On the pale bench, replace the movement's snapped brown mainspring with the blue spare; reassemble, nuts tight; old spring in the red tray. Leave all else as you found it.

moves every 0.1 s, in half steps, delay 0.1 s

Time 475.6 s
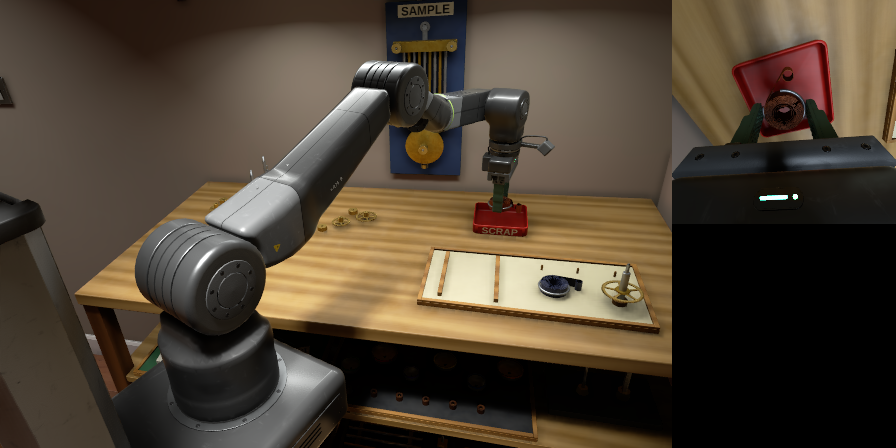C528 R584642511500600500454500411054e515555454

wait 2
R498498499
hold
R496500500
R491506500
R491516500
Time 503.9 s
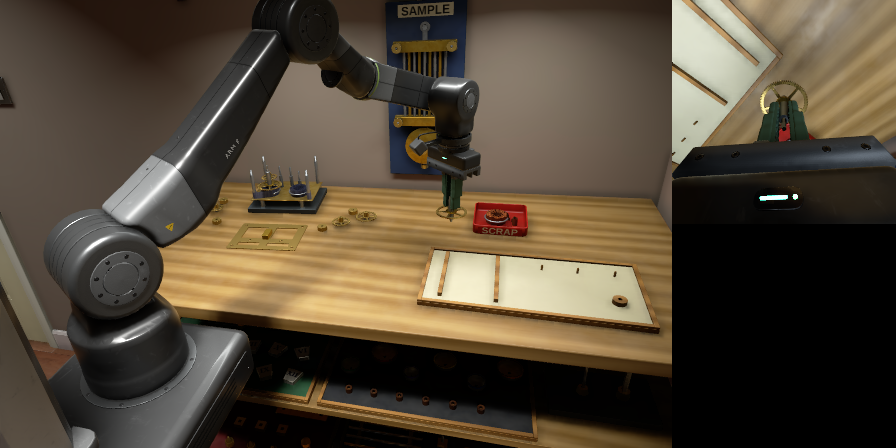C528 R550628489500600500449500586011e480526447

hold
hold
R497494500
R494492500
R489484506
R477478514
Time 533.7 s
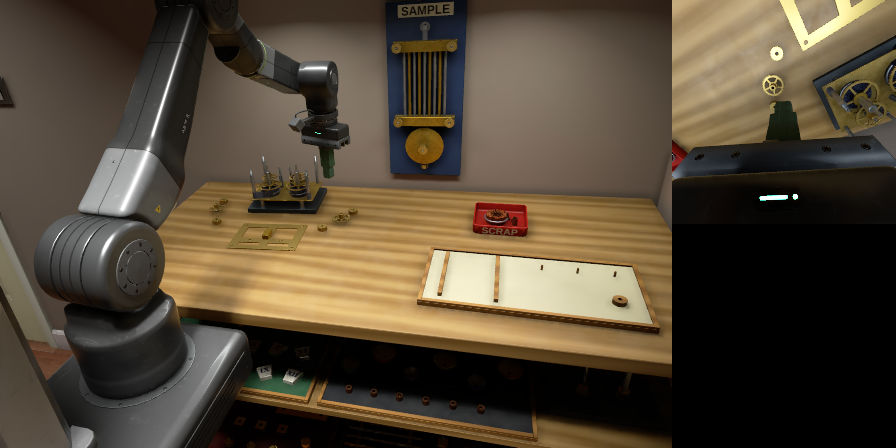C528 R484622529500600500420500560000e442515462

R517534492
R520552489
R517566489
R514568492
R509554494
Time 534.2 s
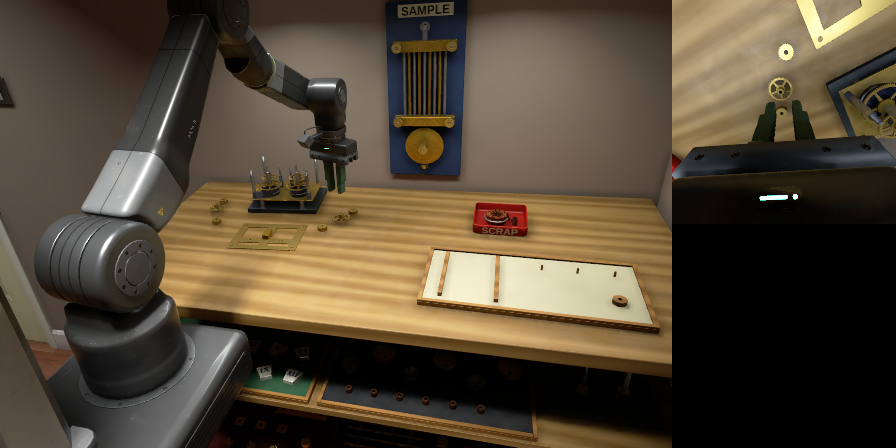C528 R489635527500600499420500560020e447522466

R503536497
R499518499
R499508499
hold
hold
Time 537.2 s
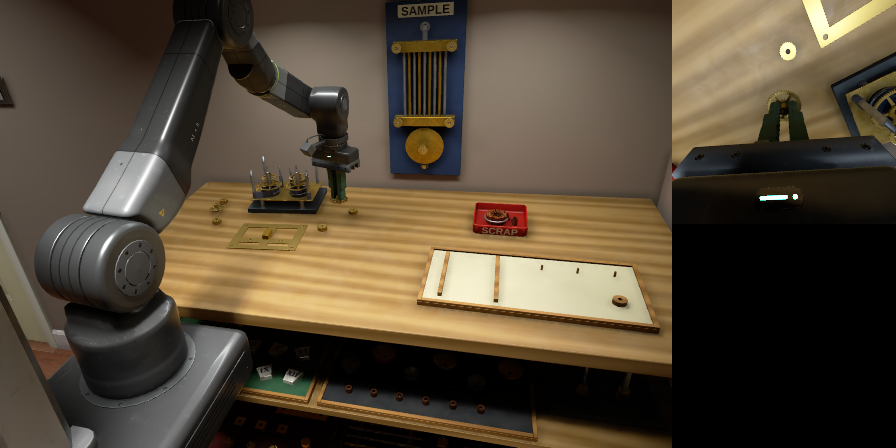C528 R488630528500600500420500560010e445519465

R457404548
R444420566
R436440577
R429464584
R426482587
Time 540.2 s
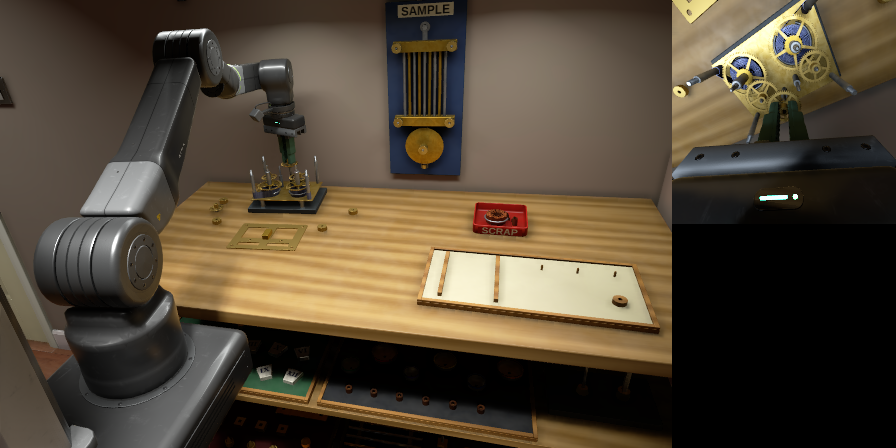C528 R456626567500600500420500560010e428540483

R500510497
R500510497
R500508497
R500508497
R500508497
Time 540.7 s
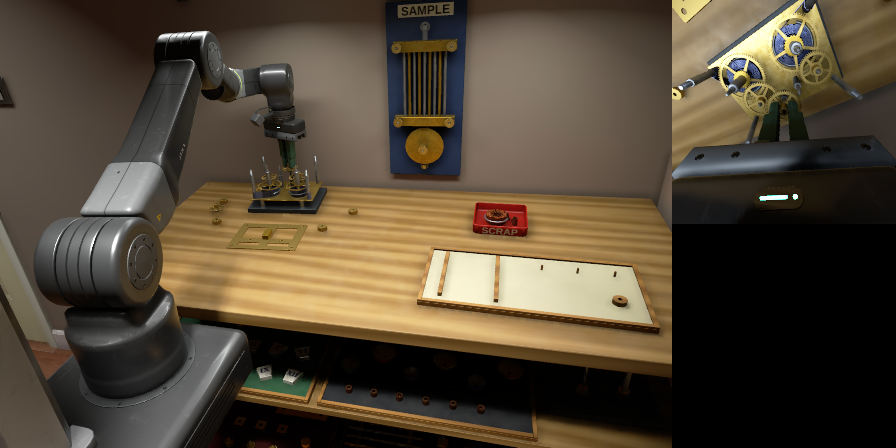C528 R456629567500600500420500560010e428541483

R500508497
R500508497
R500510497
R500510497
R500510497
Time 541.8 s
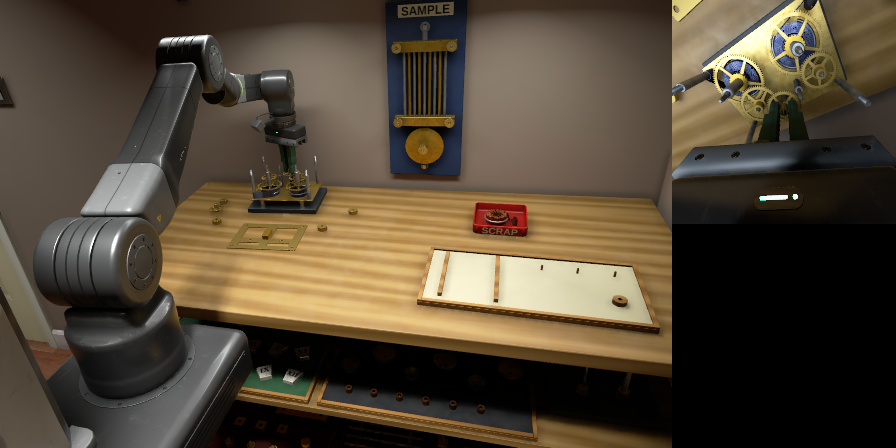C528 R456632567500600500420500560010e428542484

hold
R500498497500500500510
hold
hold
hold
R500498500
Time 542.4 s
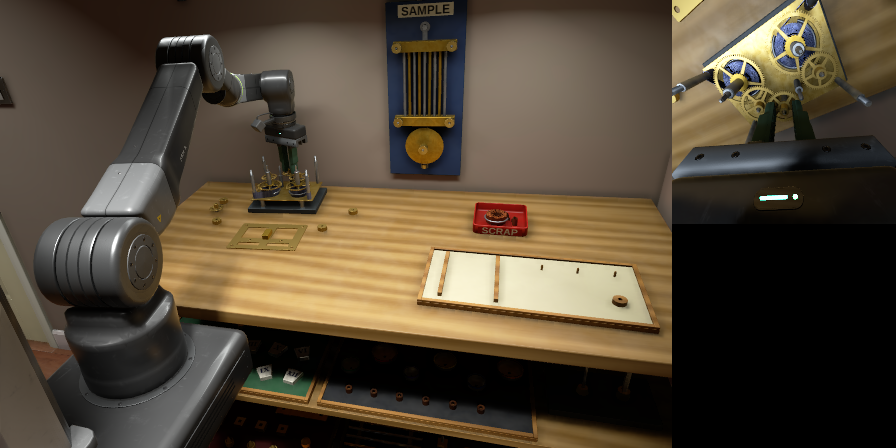C528 R456632567500600500420500560020e428542484

hold
hold
R500498497
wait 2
R500492497
R500482497
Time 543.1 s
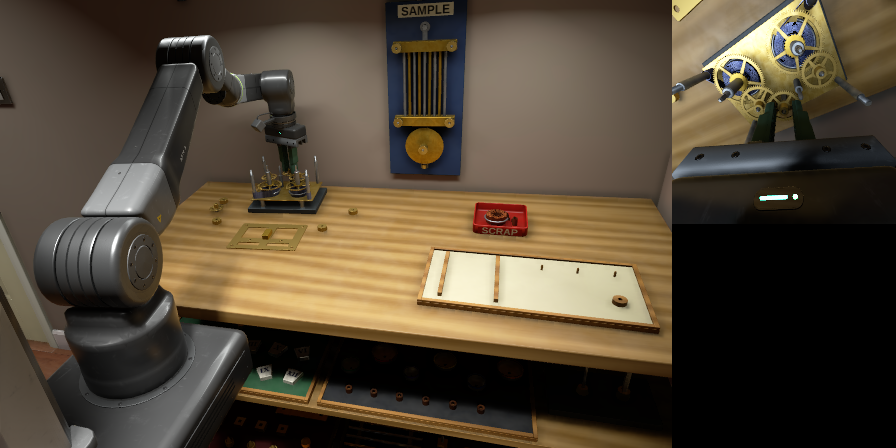C528 R456631567500600500420500560020e428542484

R499460496
R496442496
R483440494
R465452490
R435464482
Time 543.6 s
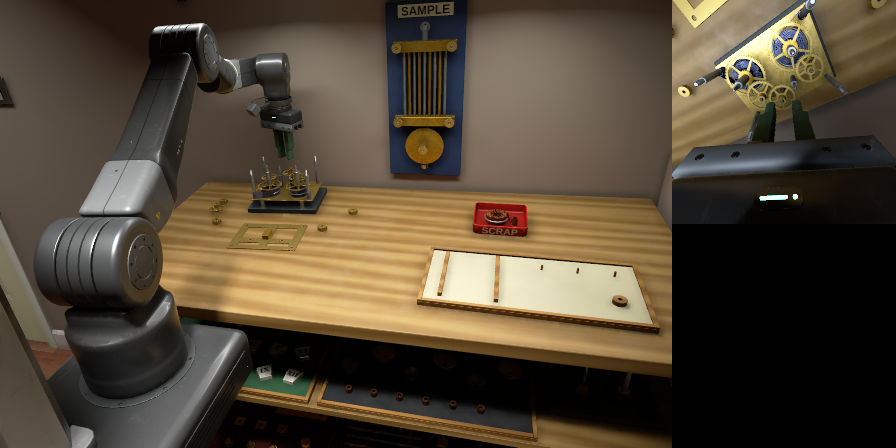C528 R453619566500600500420500560020e425535481

R408476475
R389490472
R380504469
R380522469
R386538469
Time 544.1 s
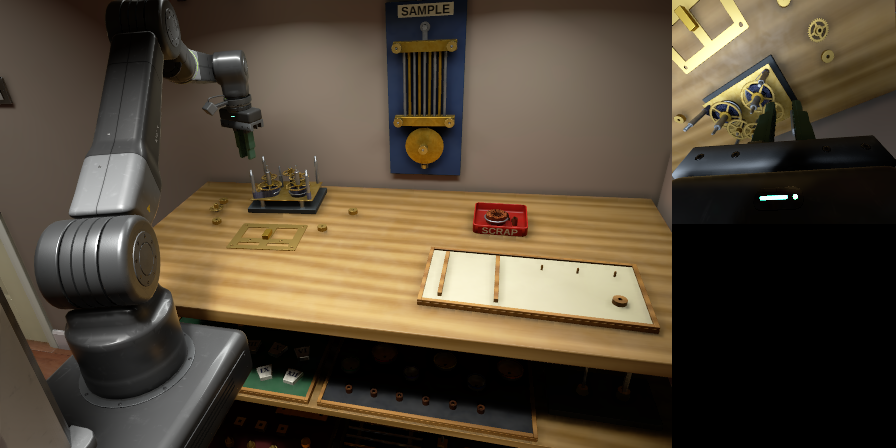C528 R424618559500600500420500560020e410524475

R401558474
R420570478
R446578485
R468576490
R486558494
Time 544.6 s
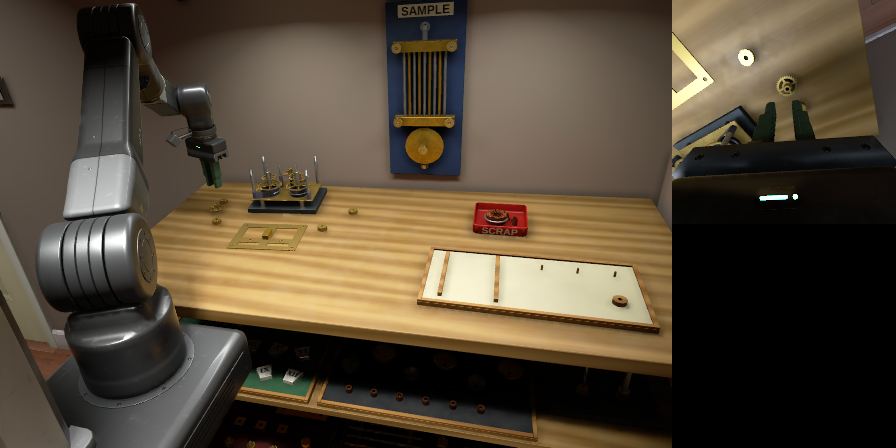C528 R405637555500600500420500560020e400529477

R494538494
R500520497
R500510497
R501502499
hold
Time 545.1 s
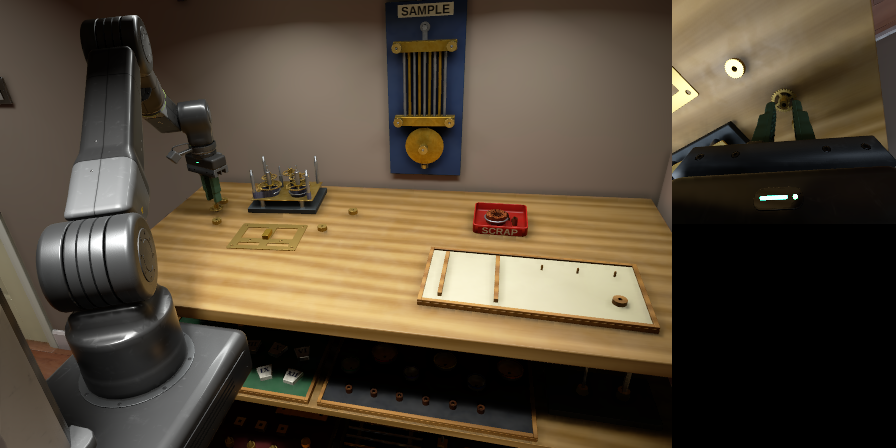C528 R404644555500600500420500560020e399532478

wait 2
R501506499
R501514499
R501518499
R501518499
R500514497
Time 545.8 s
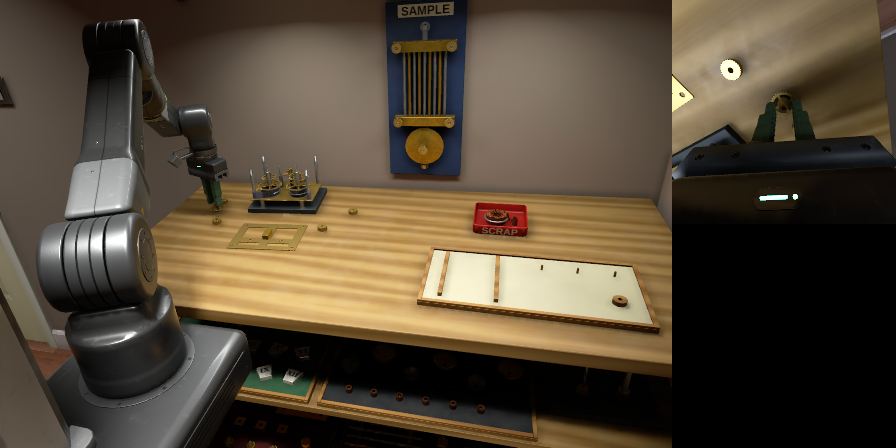C528 R404647555500600500420500560020e399534480

R501506496
R501500496
R501498499
hold
hold
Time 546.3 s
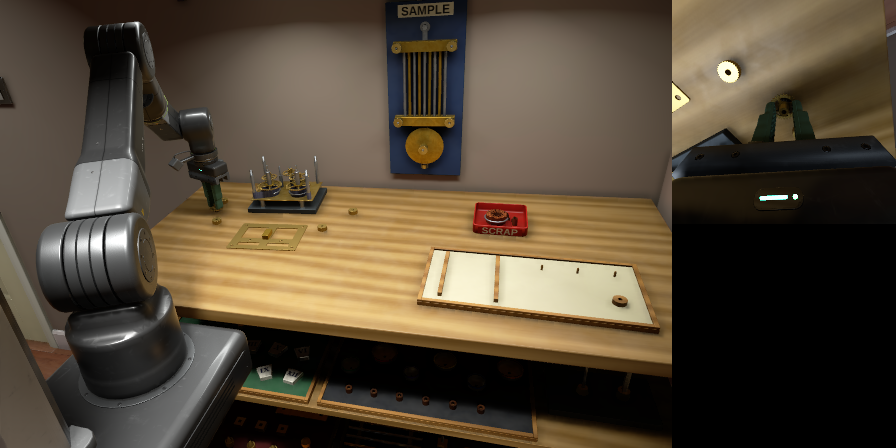C528 R404648555500600500420500560020e399535480

R501498496500500500480
hold
R501498499
hold
hold
hold
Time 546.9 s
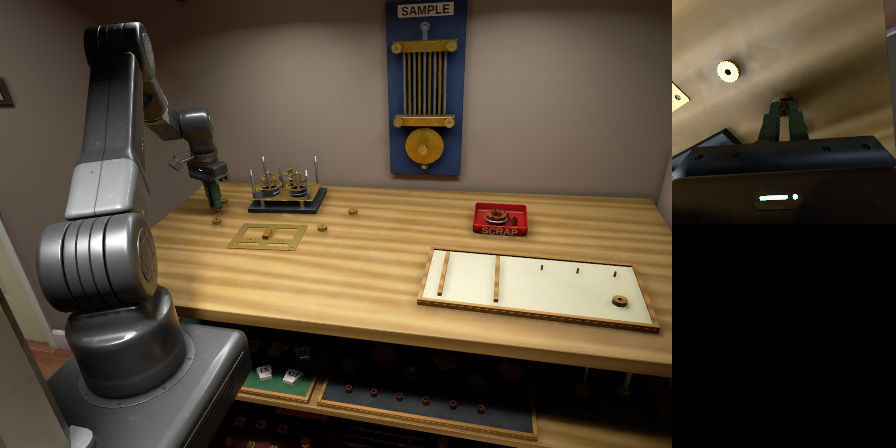C528 R404649555500600500420500560010e399535480

R500488497
R500476497
R503456497
R506438497
R516414502
R527400504
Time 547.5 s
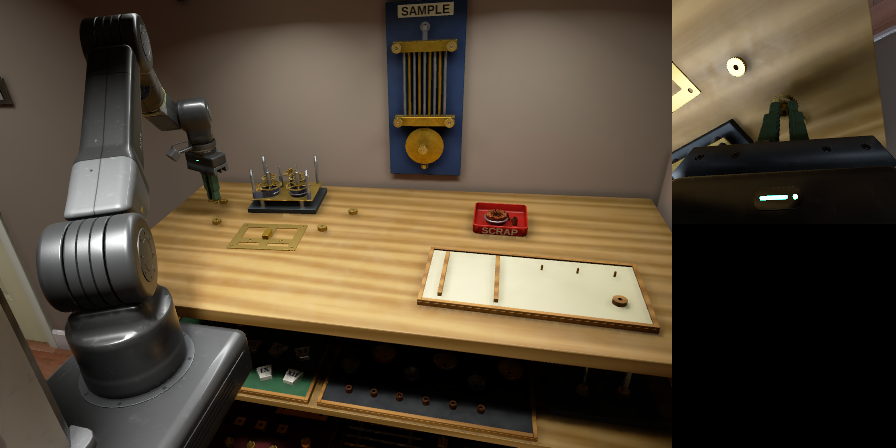C528 R404638555500600500420500560010e400527476

R549398510
R569408516
R590428521
R604448524
R612470525
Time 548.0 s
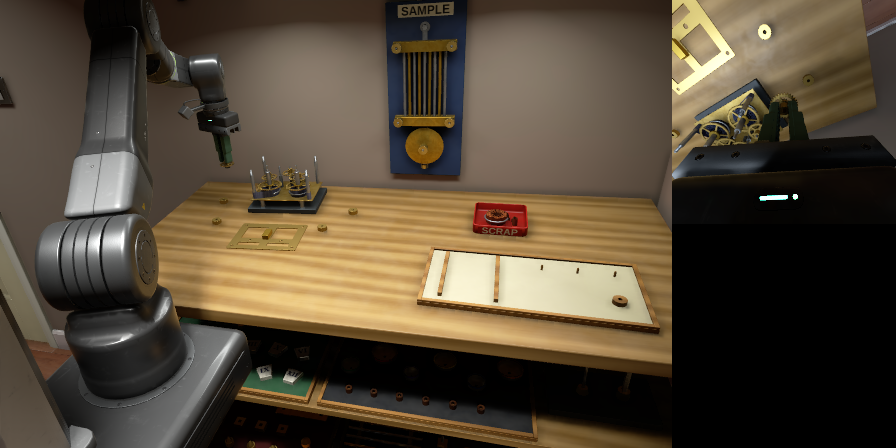C528 R422615559500600500420500560010e411523474

R610488524
R596506521
R578518516
R551526512
R528530506
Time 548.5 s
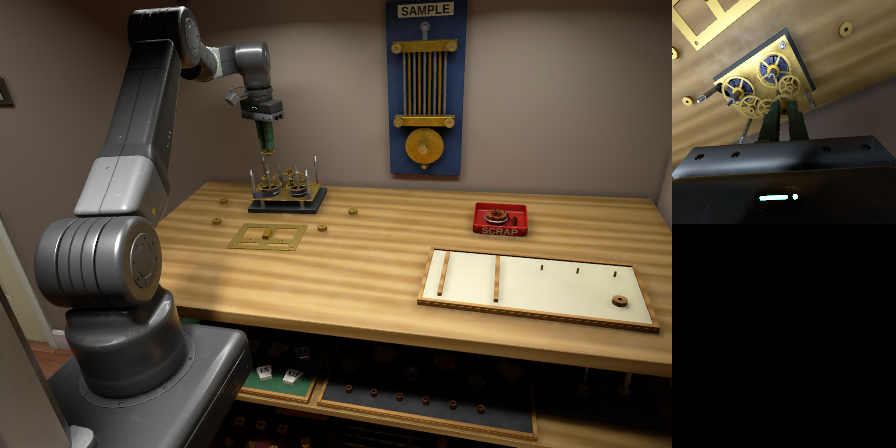C528 R447615565500600500420500560010e423532480

R510530502
R503524497
R500514497
R500506497
R500502497
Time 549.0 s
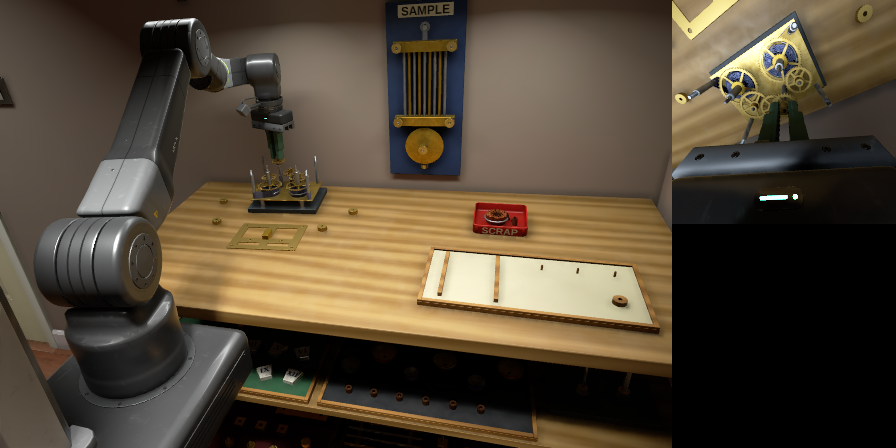C528 R449622566500600500420500560010e424535481

hold
hold
hold
R500500500
R501504501
R501508501
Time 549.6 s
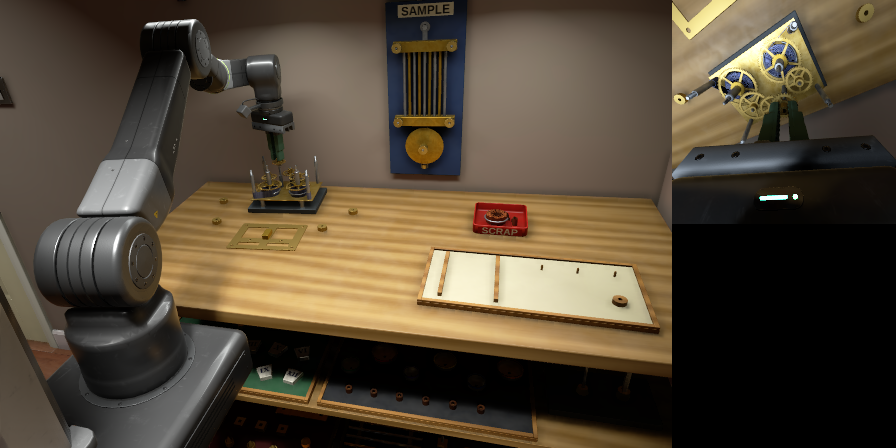C528 R449622566500600500420500560010e424536481

R501510499
R501512499
R501512499
R501508499
R501508499
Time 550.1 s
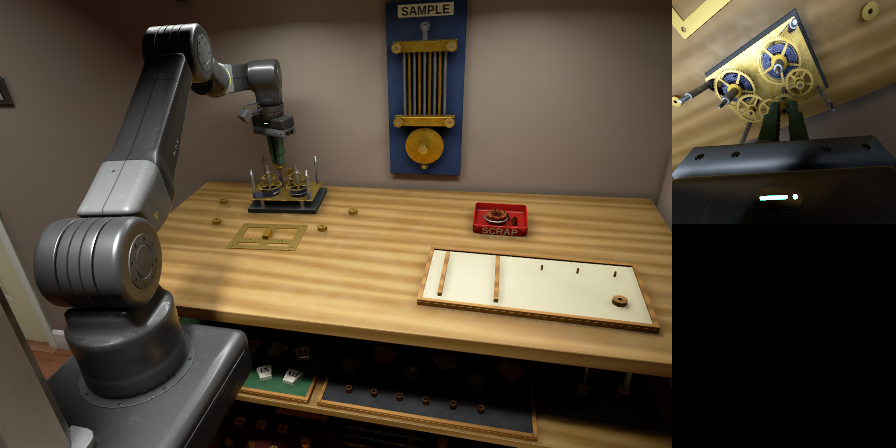C528 R449625566500600500420500560010e424537482

R501510499
R501510499
R501510499
R501498499
hold
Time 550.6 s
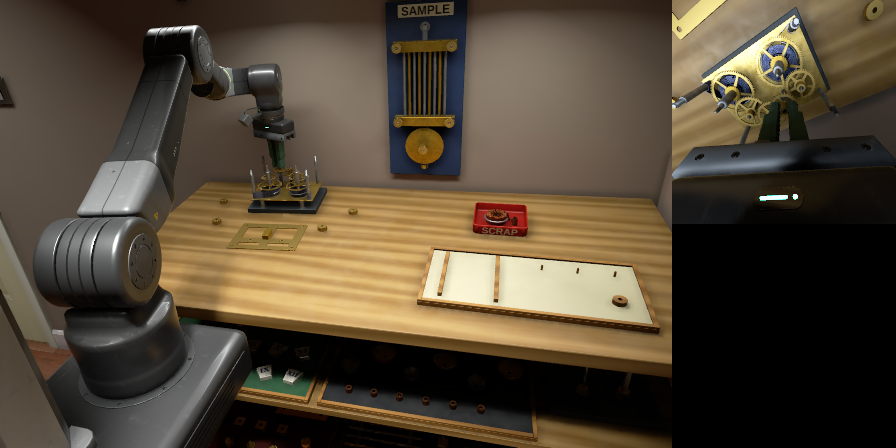C528 R449628566500600500420500560010e424538482

hold
R501494499
hold
hold
R501498499
R503502500
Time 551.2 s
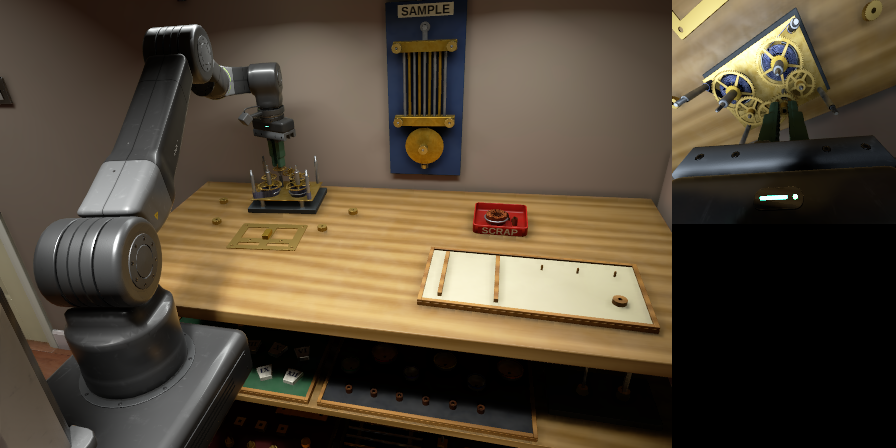C528 R449627566500600500420500560010e424538482

R503506500
R503510500
R503510500
R503512500
R503512500
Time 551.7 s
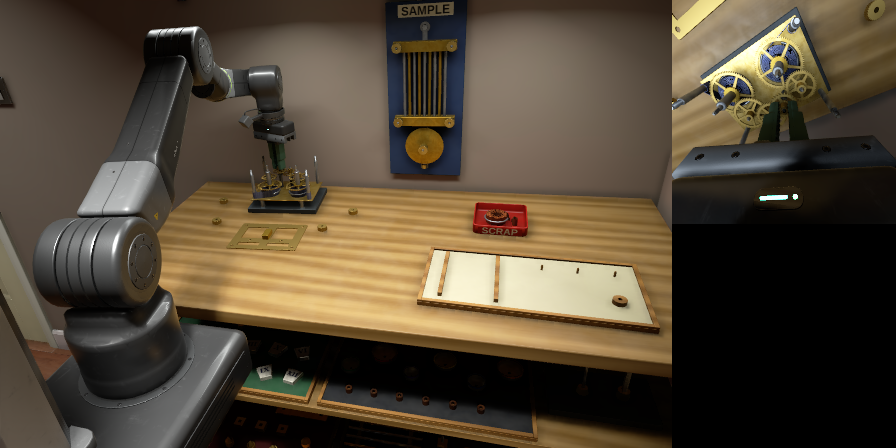C528 R449629566500600500420500560010e424539483

R503510500
R501498499
hold
hold
hold
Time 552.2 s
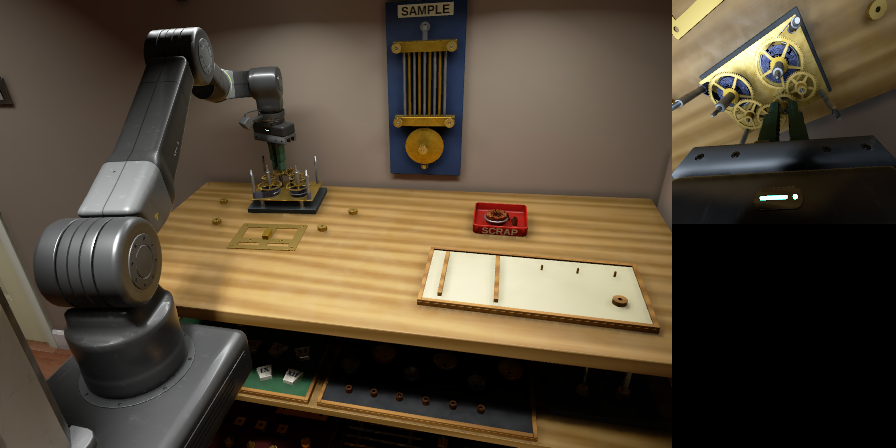C528 R449629566500600500420500560010e424539483

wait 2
R503500500
R503502500
R503506500
R503510500
R503514500
hold
R501500499
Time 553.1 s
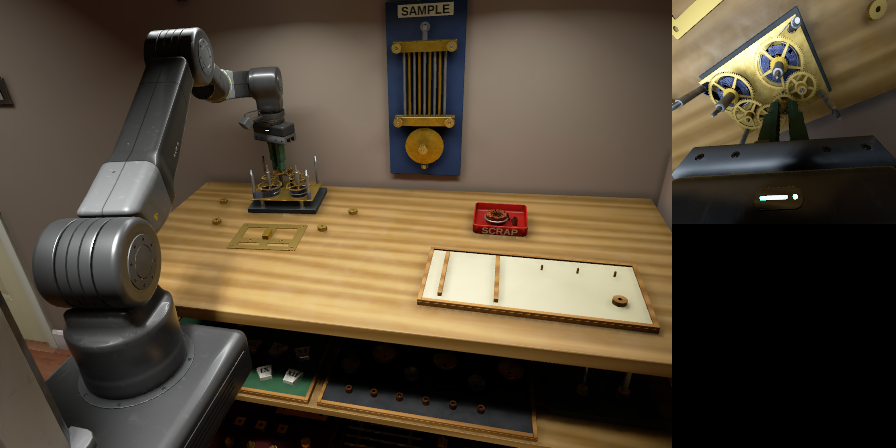C528 R449629566500600500420500560010e424539483

hold
hold
hold
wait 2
R503490500
R503478500
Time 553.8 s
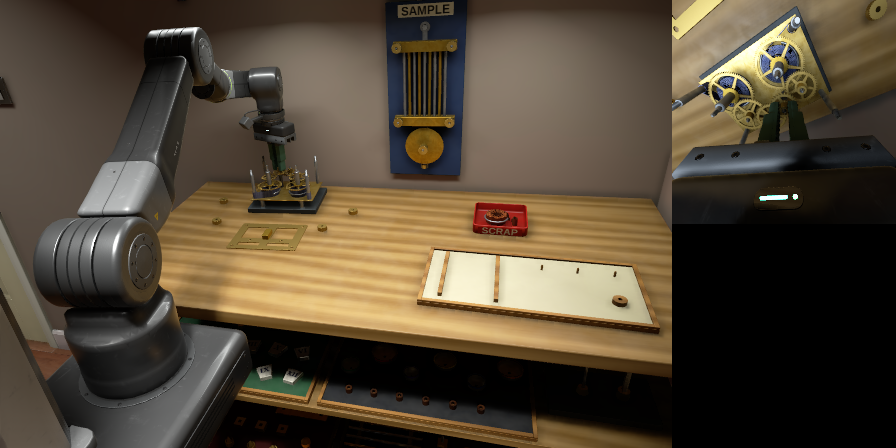C528 R449629566500600500420500560010e424539483

R503466500
R501464499
R501474499
R501486499
R501494499
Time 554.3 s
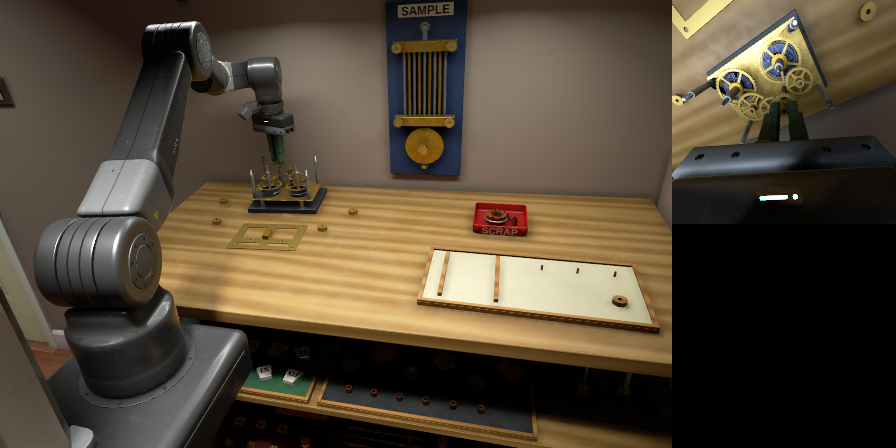C528 R449623566500600500420500560010e424536481

hold
hold
R499500499
R499504499
R497508497
R500510497
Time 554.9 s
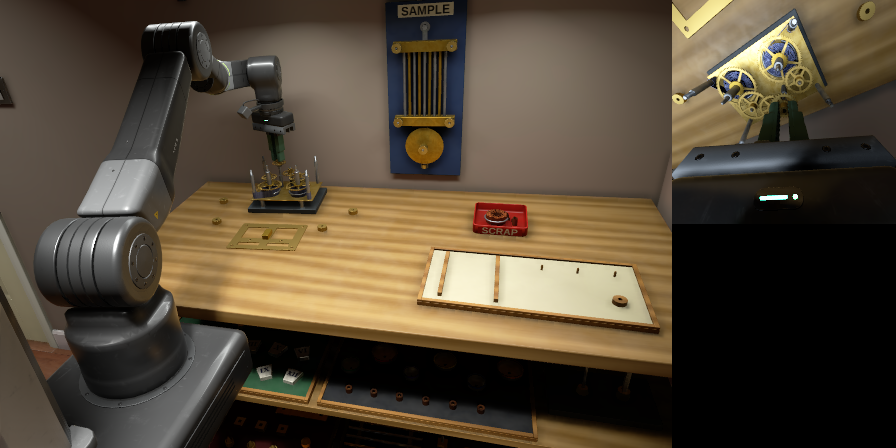C528 R449623566500600500420500560010e424536482

R501512499
R501510499
R501508499
R501508499
R501508499
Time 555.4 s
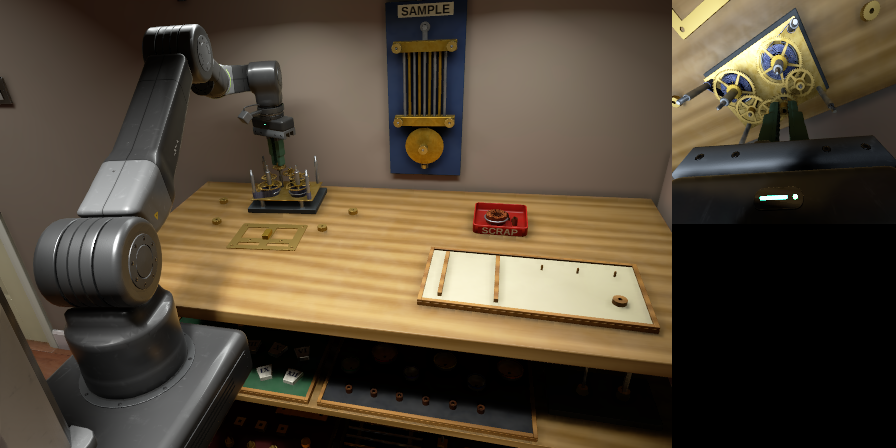C528 R449626566500600500420500560010e424538482

R501508499
R500508500
R500508500
R500510500
R501510499
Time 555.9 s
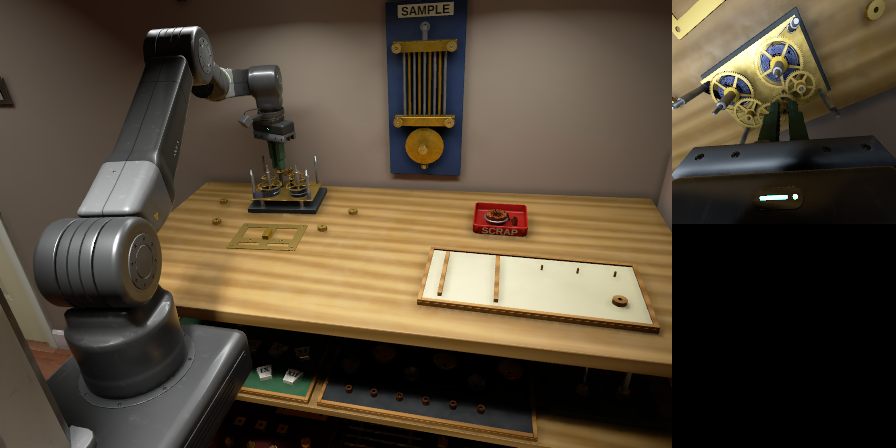C528 R449629566500600500420500560010e424539483

R501510499
R501498499
hold
hold
hold
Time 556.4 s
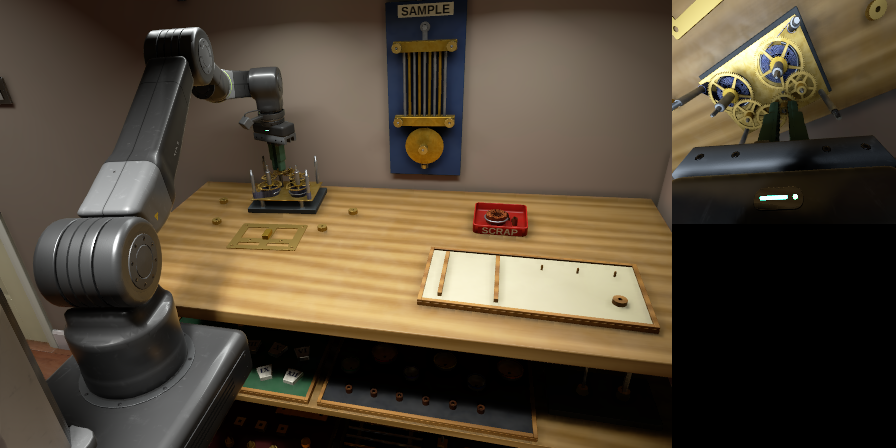C528 R449629566500600500420500560010e424539483

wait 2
R500500500
R500502500
R500506500
R500510500
R500514500
R500500500
hold
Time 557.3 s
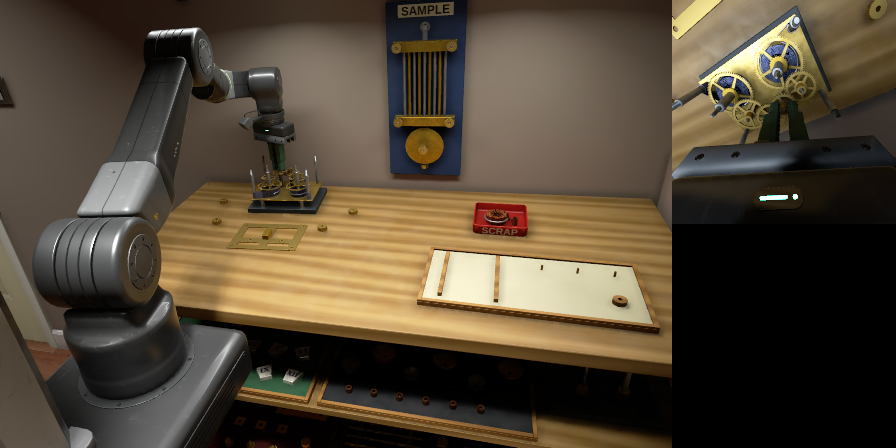C528 R449629566500600500420500560010e424539483

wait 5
R500502500
R500506500
R500510500
R500514500
hold
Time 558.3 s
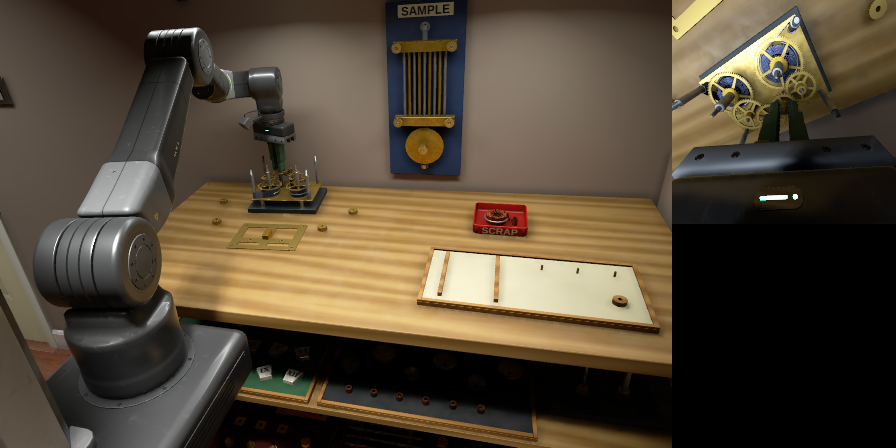C528 R449629566500600500420500560010e424539483

R500500500
hold
hold
hold
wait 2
R500498500
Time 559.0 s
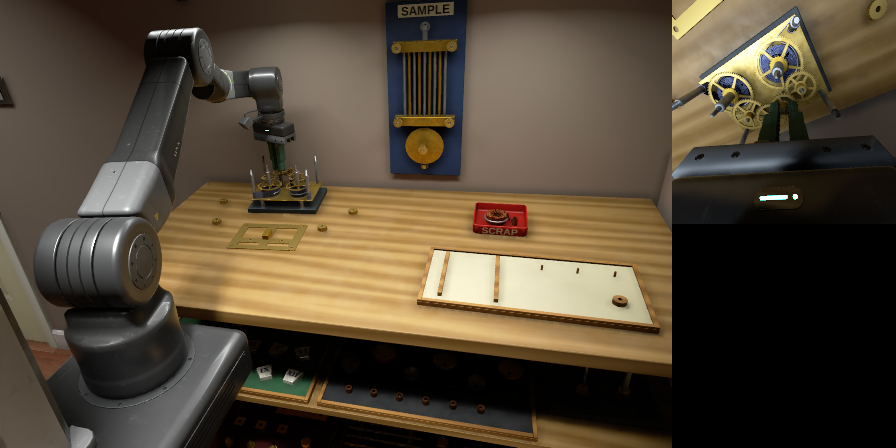C528 R449629566500600500420500560010e424539483

R500490500
R500478500
R500466500
R501464499
R501474499
R501486499
